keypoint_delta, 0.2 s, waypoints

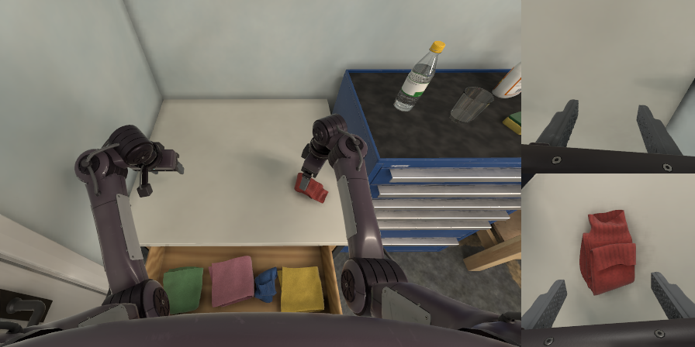R 160 638 447, -5 100 5, -54 1 -84, 95. L -271 578 422, 0 93 37, -100 0 0, 66. Base. Head 0 54. Camera 1518, 0 82 58, 100 0 0

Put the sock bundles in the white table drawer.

R501508498503498506497500499 L499500499 B501500500 E502499
